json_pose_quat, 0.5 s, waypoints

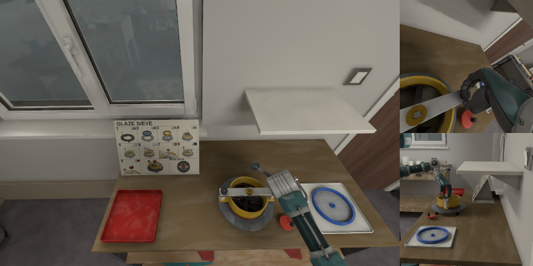R 462 -335 146, 1 0 -100, 69 -73 1, 18, tips 4 29 123, 24 60 125, 5 65 126, -10 43 56, -22 42 51. Base. Camera 134 -8 820, 70 -3 -71, -4 -100 0
{"arm": {"position": [0.462, -0.335, 0.146], "rotation": [0.003, 0.929, 0.370, 0.002], "gripper": 0.018, "thumb": [0.004, 0.029, 0.123], "index": [0.024, 0.060, 0.125], "middle": [0.005, 0.065, 0.126], "ring": [-0.010, 0.043, 0.056], "little": [-0.022, 0.042, 0.051]}, "base": [0.000, 0.000, 0.000]}

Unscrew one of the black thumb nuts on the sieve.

{"arm": {"position": [0.461, -0.337, 0.147], "rotation": [0.000, 0.931, 0.365, 0.000], "gripper": 0.026, "thumb": [0.000, 0.024, 0.122], "index": [0.025, 0.063, 0.124], "middle": [0.006, 0.070, 0.126], "little": [-0.021, 0.042, 0.051]}, "base": [0.000, 0.000, 0.001]}
